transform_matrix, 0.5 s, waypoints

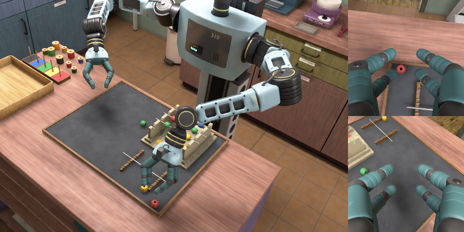R 488 -213 160, 50 61 -62, 77 -64 0, 33, tips 19 -25 131, 19 24 131, -19 24 131, -19 -24 131. L 673 204 107, 65 3 -76, 10 -99 4, 29, tips 19 23 131, 19 -22 131, -19 -22 131, -19 22 131. Base. Camera 1174 576 949, -62 -41 -67, -61 79 8
right matrix: 0.398 0.766 0.505 0.488 0.469 -0.643 0.605 -0.213 0.788 -0.004 -0.616 0.160; gripper: 0.033; thumb: 0.019 -0.025 0.131; index: 0.019 0.024 0.131; middle: -0.019 0.024 0.131; ring: -0.019 -0.024 0.131
left matrix: 0.754 0.098 0.650 0.673 0.100 -0.994 0.034 0.204 0.649 0.039 -0.759 0.107; gripper: 0.029; thumb: 0.019 0.023 0.131; index: 0.019 -0.022 0.131; middle: -0.019 -0.022 0.131; ring: -0.019 0.022 0.131
base: 0.000 0.000 0.000

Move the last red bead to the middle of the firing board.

right matrix: 0.400 0.765 0.504 0.488 0.468 -0.644 0.605 -0.213 0.788 -0.006 -0.616 0.160; index: 0.019 0.025 0.131
left matrix: 0.709 0.001 0.705 0.682 0.000 -1.000 0.001 0.208 0.705 -0.001 -0.709 0.037; index: 0.019 -0.023 0.131
